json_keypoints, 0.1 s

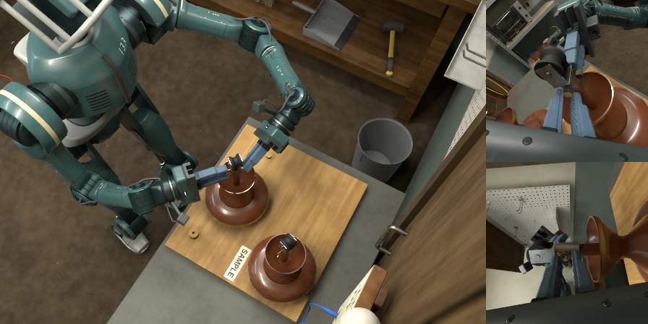R 487 -22 217, 57 82 0, 13 -10 -99, 16. L 525 27 218, -15 -90 -40, -58 41 -70, 12. Camera 856 -453 1365, -27 37 -89, 82 57 0
{"right": {"points": [418.5, -120.4, 216.9, 484.8, -20.3, 234.3, 489.5, -23.7, 198.9]}, "left": {"points": [543.0, 135.8, 266.3, 516.1, 33.9, 206.8, 534.5, 20.9, 229.2]}}

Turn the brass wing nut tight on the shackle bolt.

{"right": {"points": [419.5, -120.2, 216.3, 492.9, -25.1, 233.1, 483.6, -18.5, 200.1]}, "left": {"points": [542.9, 134.9, 266.0, 519.7, 30.5, 210.7, 531.3, 22.4, 224.8]}}
